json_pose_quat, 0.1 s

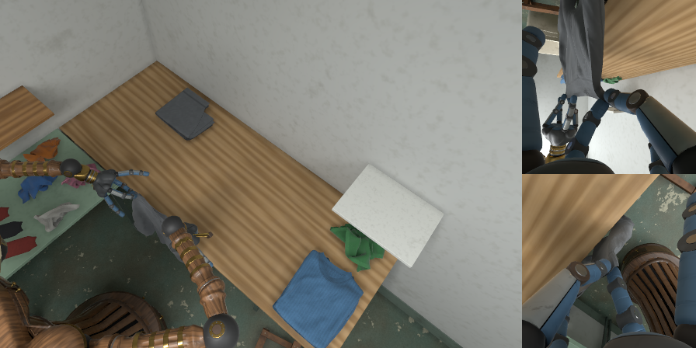R 598 -162 1014, 13 0 -99, -99 5 -13, 0, tips 0 -9 181, 129 0 171, 1 7 182, -115 0 177. L 596 203 1013, 42 -70 -57, 41 71 -57, 0, tips 0 3 178, 116 0 177, -2 -15 176, -116 0 177. Base. Camera 364 -648 2520, 41 28 -87, 64 -76 6
{"right": {"position": [0.598, -0.162, 1.014], "rotation": [0.048, -0.687, 0.723, -0.047], "gripper": 0.000, "thumb": [0.000, -0.009, 0.181], "index": [0.129, 0.000, 0.171], "middle": [0.001, 0.007, 0.182], "ring": [-0.115, 0.000, 0.177]}, "left": {"position": [0.596, 0.203, 1.013], "rotation": [0.287, 0.117, 0.879, -0.362], "gripper": 0.000, "thumb": [0.000, 0.003, 0.178], "index": [0.116, 0.000, 0.177], "middle": [-0.002, -0.015, 0.176], "ring": [-0.116, 0.000, 0.177]}, "base": [0.000, 0.000, 0.000]}

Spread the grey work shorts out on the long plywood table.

{"right": {"position": [0.601, -0.162, 1.009], "rotation": [0.048, -0.687, 0.724, -0.048], "thumb": [0.000, 0.026, 0.154], "index": [0.129, 0.000, 0.170], "middle": [0.000, -0.045, 0.140]}, "left": {"position": [0.599, 0.204, 1.008], "rotation": [0.278, 0.114, 0.882, -0.362], "thumb": [0.000, -0.026, 0.155], "middle": [0.000, 0.023, 0.147], "ring": [-0.115, 0.000, 0.177]}}
